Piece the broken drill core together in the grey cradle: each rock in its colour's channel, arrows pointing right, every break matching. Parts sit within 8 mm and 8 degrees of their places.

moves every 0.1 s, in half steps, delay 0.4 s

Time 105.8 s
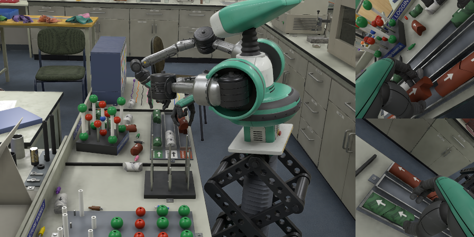C521 R482667737498600502600502504043t515518625i524576625m506576626r490540566l479539560e533589737 L512670694501598483600500504033t515479625i524431625m507431625r490458559l478459553e491612632

L499502498i499506499m500505499r500499498
L496510498500498494500t501490498r500499498l500499499
L495516497t500491498m500504499
L496520498t500493499i500505499m500503499e499520493
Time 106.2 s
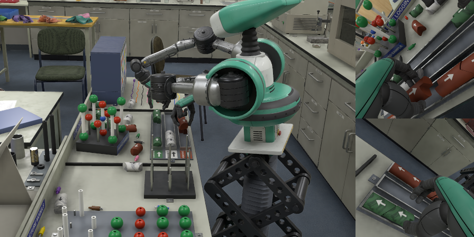C521 R482667737498600502600502504043t515518625i524576625m506576626r490540566l479539560e533589737 L512670694501599483600500505032t515478625i524431625m506431625r490458559l479459553e491612632

L500522500t500494499i500504499r500500501l500501501e505526496
L503522500m500502499r500501502e506528498
L503520503t500495499i499503499l501501502e507526499
L504520505r500501502e508526501
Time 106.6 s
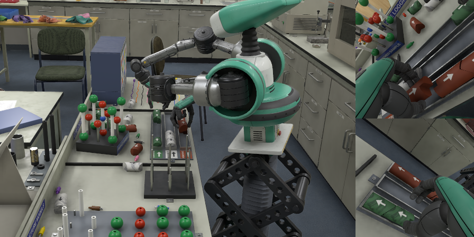C521 R482667737498600502600502504043t515518625i524576625m506576626r490540566l479539560e533589737 L511672693504598483600497505032t515478625i524431626m506431625r490457557l478458552e490613631

L502516506t500498500i500501500m500501500r500500501l500500501e508518501
L501512504t500499500i501500500m500500501r500499499l499500499
L501506504t500501500i500499500m500499500
Lt500502500i500498500m500498500
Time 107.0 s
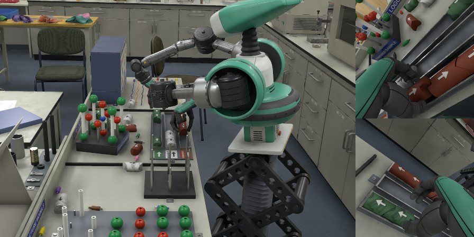C521 R482667737498600502600502504043t515518625i524576625m506576626r490540566l479539560e533589737 L512677694504598483600497505032t515479625i524432626m506431625r490458558l478459553e491619630

Lt500503500i500497500m500497500
Lt500504500i500496500m500496500
Lt500502500i500493500m500495500r500500502l501500502
Li500495500l501500503
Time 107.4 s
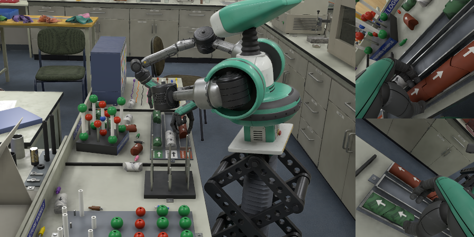C521 R482667737498600502600502504043t515518625i524576625m506576626r490540566l479539560e533589737 L512679695504599483600497505034t515479625i524431626m506431626r490457558l478459553e493621631

Li500498500r500503504l501500503
L500490500t500499500r500501503l500500503
L500478503t500497500i500501500m500501500r500502506l501502505
L498464507
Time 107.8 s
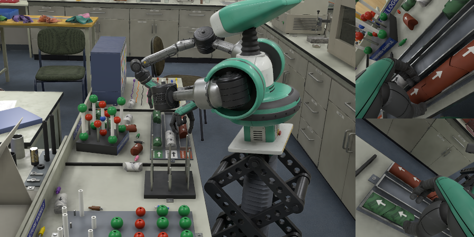C521 R482667737498600502600502504043t515518625i524576625m506576626r490540566l479539560e533589737 L512679695504599483600497505042t515483625i524425626m506426625r490457559l478459553e493621631

L498454507t501489498i499505499m500505499r500500502l501501501e494464508
L487456490500498500500t500497500i500503500m500503500r500500501l500500501e482454494
L472466461502492499500t501492499i499504500m500504499r500500499l500500499e466460469
L452476428503484500500t501486497i499508499m500507498r500500497l500500498e451466439
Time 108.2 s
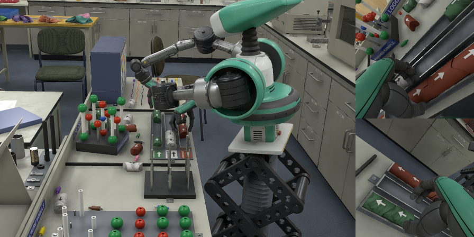C521 R482667737498600502600502504043t515518625i524576625m506576626r490540566l479539560e533589737 L512677695504599483600497505041t515481625i524425626m506425625r490460564l479461558e493620631

L437480404503478500500t500503500i500501500m500500501r500500501l500500501e443448417
L428482391503476500500m500498501l500500501e445418405
L424484386503476500500i501496501r500500502e456398399
L426488385503474503500e471394401
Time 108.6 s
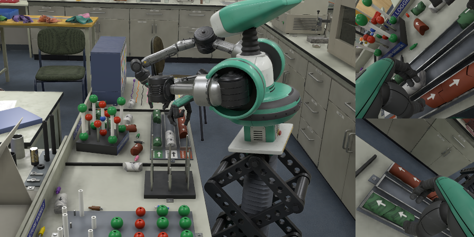C521 R482667737498600502600502504043t515518625i524576625m506576626r490540566l479539560e533589737 L508669691505599484600497509030t516474624i523429625m506429625r490460565l479461559e489613629

L426490385503474503500e482420395
L426492385501474502500e487456383
L424494386503474500500e494480376
L426496385501476502500e504490378
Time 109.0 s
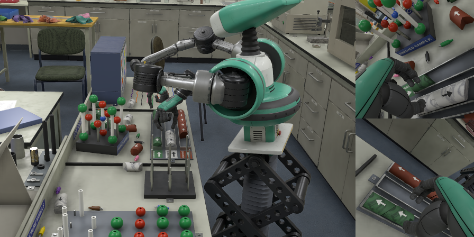C521 R482667737498600502600502504043t515518625i524576625m506576626r490540566l479539560e533589737 L495666672506599488597497523032t515477624i524430625m506429625r490460566l479461560e478598610

L427498386503476503500e514496381
L427498386501476504500e522502384
L427500386501474504500e530502390
L427500386501476504500e537512398
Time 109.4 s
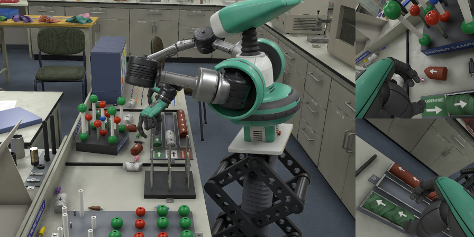C521 R482667737498600502600502504043t515518625i524576625m506576626r490540566l479539560e533589737 L477665646507599492591497542034t515478624i524429626m506429625r490460566l479461560e475587587

Re497496497 L427500386503476503500
L427500386503476503500
L425498388501474504500
L428506385501474504500
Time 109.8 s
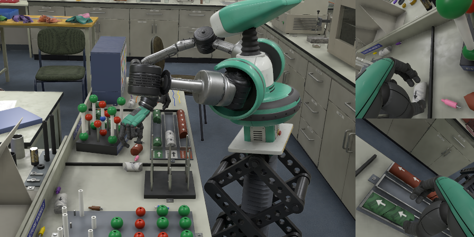C521 R482667737498600502600502504043t515518625i524576625m506576626r490540566l479539560e533589737 L464665626506600494583498555034t515478624i524429626m506429625r490460566l479461560e479587563

L427504386501476504500
L425504388501476504500
L427506389500476506500
L429508392500476506500
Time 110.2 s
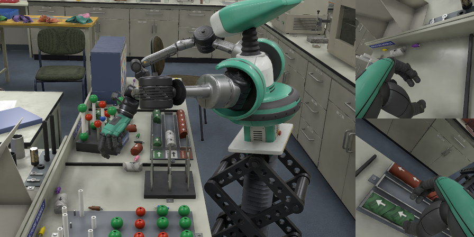C521 R482667737498600502600502504043t515518625i524576625m506576626r490540566l479539560e533588737 L446665600505600498571498571034t515478624i524429626m506429625r490460566l479461560e488590544

L434510398500478506500e511504488
L444510416501482504500e503502497
L457508437500486503500e500508500
L475506461500490503500e500510500
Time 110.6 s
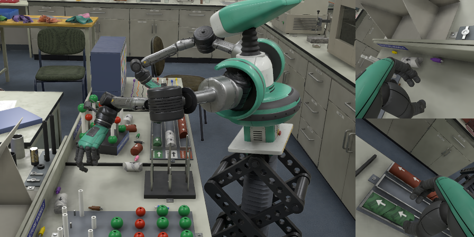C521 R482667737498600502600502504043t515518625i524576625m506576626r490540566l479539560e533588737 L430666578502600500558499582034t515478624i524429626m506429625r490460566l479461560e496594534

L490504482
hold
hold
hold
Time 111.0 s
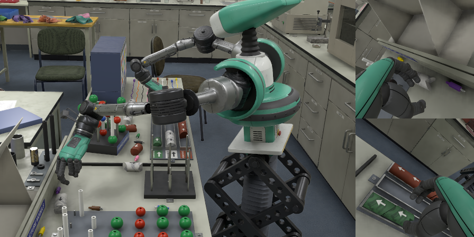C521 R482667737498600502600502504043t515518625i524576625m506576626r490540566l479539560e533588737 L420668563501600501548499588034t515478624i524429626m506429625r490460566l479461560e497596533

hold
Li500499500
L500498500t518496501i501486500m500494502r500500502
Lt541473492i502464495m500480503r499499521l500501507
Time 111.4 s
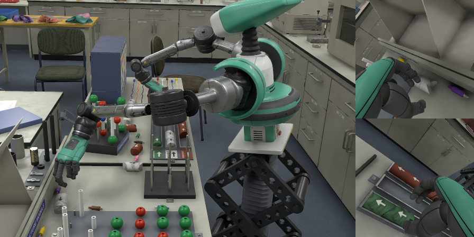C521 R482667737498600502600502504043t515518625i524576625m506576626r490540566l479539560e533588737 L419668561500600500546500589034t515478624i524429626m506429625r490460566l479461560e497597533

Lt551452476i502445485m499446496r496469550l496490532
Lt535437460i502444473m498431481r493416543l486453543
Lt504440456m498443475r493399510l480421521
Lt488460469r496424482l483427495
Lt486482487m499490491l490462485
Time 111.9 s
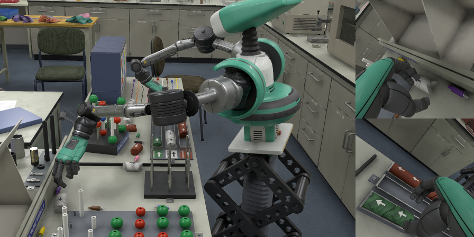C521 R482667737498600502600502504043t515518625i524576625m506576626r490540566l479539560e533588737 L419668561500600500546500589040t533473625i525415626m507422627r490461571l479462561e497597533

Lt492497501i500503504m500509507r500495495l497490492
Lt495508511i501514513m500555523r502531519l500510507
Lt490515516i502521517m501600499r505584513l510547515
Lt481520516i502524516m501595456r507601471l519577490
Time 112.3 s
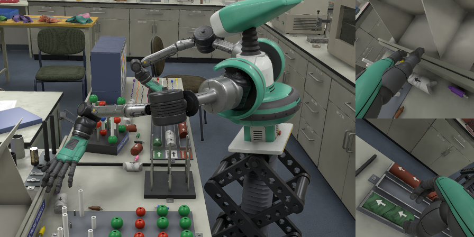C521 R482667737498600502600502504043t515518625i524576625m506576626r490540566l479539560e533588737 L419668561500600500546500589035t569407581i527361601m505354609r483373612l462403603e497597533

Lt480516509m499557442r506572444l518567462
Lt485512507i500509505m500515461l514534452
Lt493503499i500506503l506505470
Lt498503501m500500493r500500493
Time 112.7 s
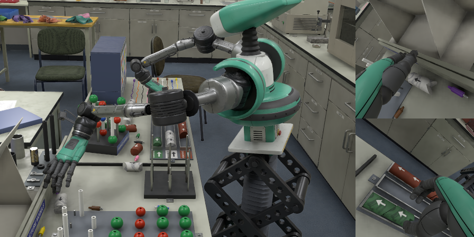C521 R482667737498600502600502504043t515518625i524576625m506576626r490540566l479539560e533588737 L419668561500600500546500589002t554404585i528371611m506404626r485391619l460396599e497597533

L500502500m500499495r500499495l500500497
L500516500t500502501i500501500m500499496l500500499
L500532500t500501500
L500542500
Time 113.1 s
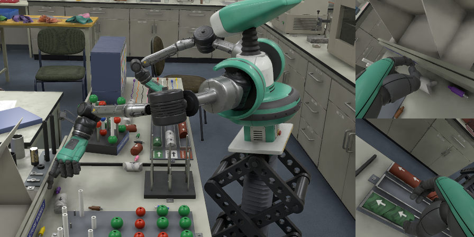C521 R482667737498600502600502504043t515518625i524576625m506576626r490540566l479539560e533588737 L419668561500600500546500589000t534421595i529387620m505461570r490463565l478463561e497597533

L500544500
L500540500
L502534499
L502524499
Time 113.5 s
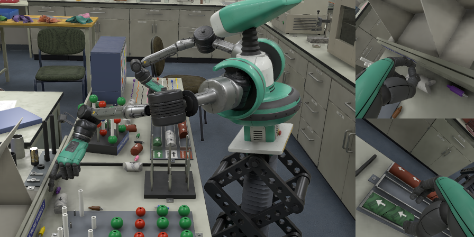C521 R482667737498600502600502504043t515518625i524576625m506576626r490540566l479539560e533588737 L419672561500600500546500589000t533422595i529391621m505460564r490462559l478463555e497597534

L503514500
L505506503
L511502509
L517500514
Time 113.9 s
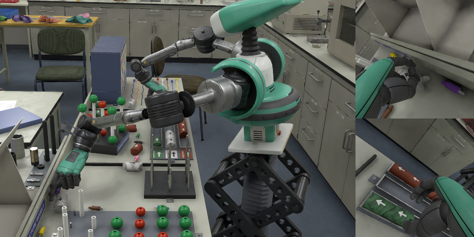C521 R482667737498600502600502504043t515518625i524576625m506576626r490540566l479539560e533588737 L419680561500600501546500589000t533422594i529390621m505460564r490462559l478463555e495599535

L524498519
L528498521
L527498522
L521500516499500498500
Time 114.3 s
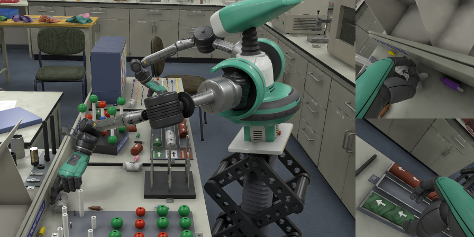C521 R482667737498600502600502504043t515518625i524576625m506576626r490540566l479539560e533588737 L420682561500600501546500589000t533422594i529390621m505460564r490462559l478463555e495600535

L513498510i499501501
L505488503
L500474500i499502501
L499458498
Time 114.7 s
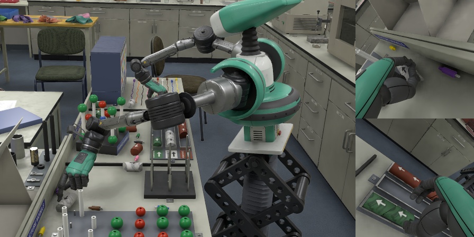C521 R482667737498600502600502504043t515518625i524576625m506576626r490540566l479539560e533588737 L425682565499600500546500589000t533422594i529389621m505460564r490462559l478463555e496600534

L500448500i500500499e509484492
L501446502i500499499
L503454503
L503474503
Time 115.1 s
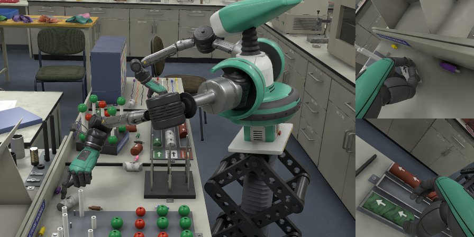C521 R482667737498600502600502504043t515518625i524576625m506576626r490540566l479539560e533588737 L426681566500600500546500589000t533422594i529390622m505460564r490462559l478463555e496600534

hold
L500498500
hold
hold
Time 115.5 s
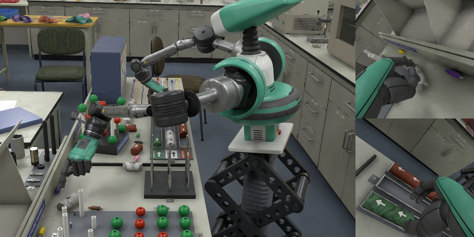C521 R482667737498600502600502504043t515518625i524576625m506576626r490540566l479539560e533588737 L427670567500600500546500589000t533422594i529390621m505460564r490462559l478463555e498597532

Lt499508509i499501501m500501505
Lt496533526i498502502m500500524r500500501
Lt491561531i496506503m500470554r500499503l500500501
Lt486572521i496506503m500447554r500498506l501499503
Lt486561505i497502501m501436535
Lt490537497r500498504l501499504
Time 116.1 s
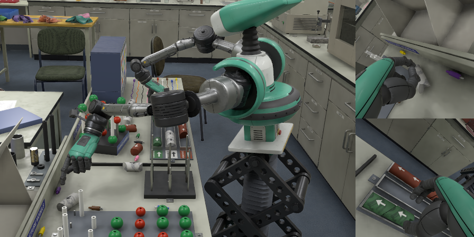C521 R482667737498600502600502504043t515518625i524576625m506576626r490540566l479539560e533588737 L427668567500600500546500589000t533423596i528390621m505460565r490462559l478463555e498597532

Lm501479500r500499501
Lr500499501l500500501
Ll500499501
Lm500499500
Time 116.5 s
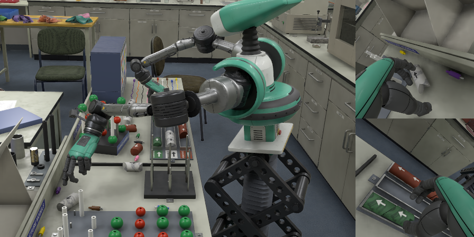C521 R482667737498600502600502504043t515518625i524576625m506576626r490540566l479539560e533588737 L427668567500600500546500589060t523486627i524395624m505426622r490461563l479462556e498597532

L499498498500504500500t500498500i500508501m500504500
L498492494500518500500t500492501i500514501m500510500
L498484488501534502500t499488501i500516501m500513500
L497482481501552502500t499485500i500514500m500513500
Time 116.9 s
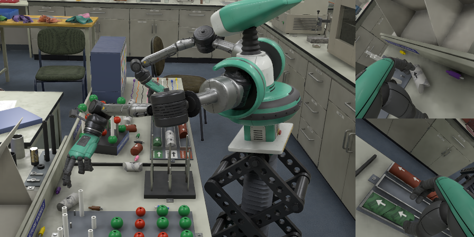C521 R482667737498600502600502504043t515518625i524576625m506576626r490540566l479539560e533588737 L427668567500600500546500589096t516512623i524394624m506394625r491460566l479461560e498597532

R502498499 L495486478500564500500t500487500i500513500m500512500
L493490477500570500500t500488500i500506500m500512500
L493494480500570500500i500505500m500506500e564524464
L493500480501570502500t500494500m500505500e562524471
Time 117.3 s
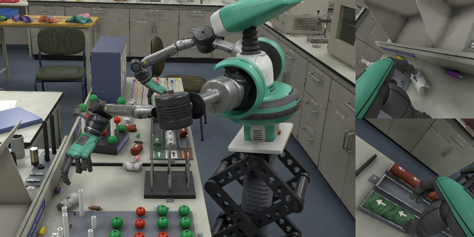C521 R482667737498600502600502504043t515518625i524576625m506576626r490540566l479539560e533588737 L426667566500600500557500582084t515505624i524407625m506403625r491459566l479461560e502598529

L495504478501568502500m500501500l500500499e556524479
L493502477501566502500t501487499i500507500m500507499r500500498l500500498e544516484
L495508478500564500500t500498500i500501500m500501500r499500500l500500499e531512490
L494512481500558500500t500489499i500505500m500506499r500500499l500500499
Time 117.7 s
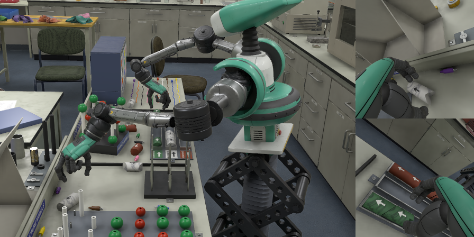C521 R482667737498600502600502504043t515518625i524576625m506576626r490540566l479539560e533588737 L425665561500600500588500548057t515490624i524418625m506417625r491459566l479461560e514601521

L494516484500554500500t499506500i500497500m500499500r500500501l500500501
L494518484501548502500i500497500
L497522487500542503500m500497501
L499522490498532501500
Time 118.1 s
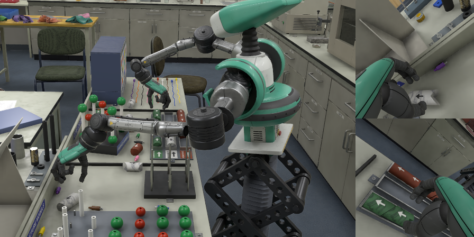C521 R482667737498600502600502504043t515518625i524576625m506576626r490540566l479539560e533588737 L423666557500600500600500502043t516481624i524424625m506421625r490459565l479461559e523605517

L499520493500522500500
hold
L500504500500504500500
hold
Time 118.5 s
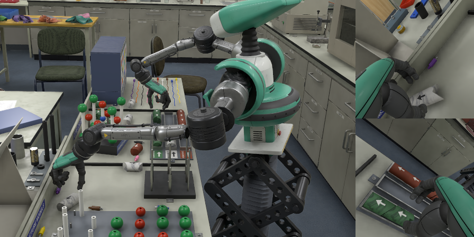C521 R482667737498600502600502504043t515518625i524576625m506576626r490540566l479539560e533588737 L422670554499600500594501465050t515486624i524421625m506420625r490459566l478461560e523605517

hold
L500510500
L500520500
L502530499
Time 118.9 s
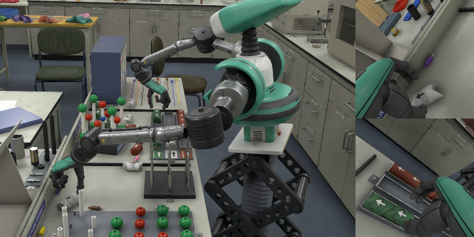C521 R482667737498600502600502504043t515518625i524576625m506576626r490540566l479539560e533588737 L422672553500600500591500459051t514486624i524420625m506420625r490459566l478461560e522604518

L500532497t501497500i500502500m500503500
L502532499t501491500i500508500m500509500
L500528500t501497500i500501500m500501500
L500520500t501487499i500505500m500505499r500500499l501500499
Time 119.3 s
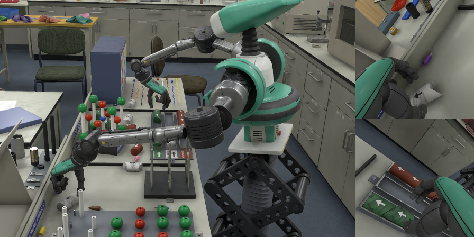C521 R482667737498600502600502504043t515518625i524576625m506576626r490540566l479539560e533588737 L422675553500600500591500459051t514486624i524420625m506420625r490459566l478461560e521604518

L500514500t500498500i500503500m500504500r500500501l501500500
L500506500t499497500m500505500
Lt499504500i500504500m500504500r500500501
Lt500495499m500502499
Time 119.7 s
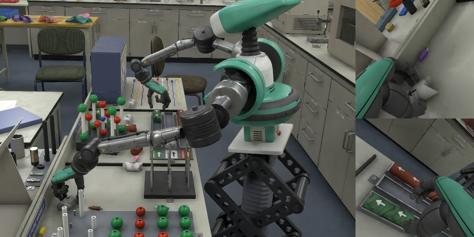C521 R482667737498600502600502504043t515518625i524576625m506576626r490540566l479539560e533588737 L422681553500600501591500459040t515481624i524425625m506425625r490459566l478461560e519604519

Lt501483496i499508498m500508497r500500497l500500498
Lt503471492i499512497m500512496
Lt503471491i498513496m499514495l500500497
Li498515496m499515495r500500497l501500497
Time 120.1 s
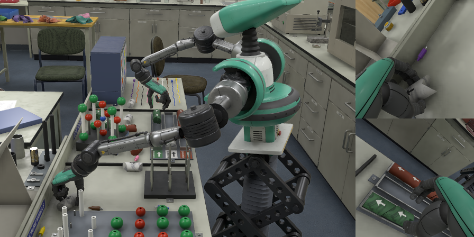C521 R482667737498600502600502504043t515518625i524576625m506576626r490540566l479539560e533588737 L422683553500600500591500459035t515479624i524429625m506429625r490460566l479461560e519604519

hold
Lt502475492i499514497m500514496r500500497l501499498
Lt502476493i499513497m500513496r500500497l500500498
Lt501479494i499511497m500511496l500500498
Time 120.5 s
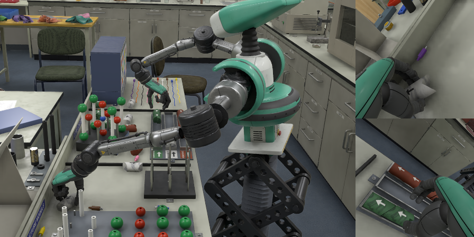C521 R482667737498600502600502504043t515518625i524576625m506576626r490540566l479539560e533588737 L422683553500600500591500459031t515475624i523429625m506429625r490460563l479461557e519604519

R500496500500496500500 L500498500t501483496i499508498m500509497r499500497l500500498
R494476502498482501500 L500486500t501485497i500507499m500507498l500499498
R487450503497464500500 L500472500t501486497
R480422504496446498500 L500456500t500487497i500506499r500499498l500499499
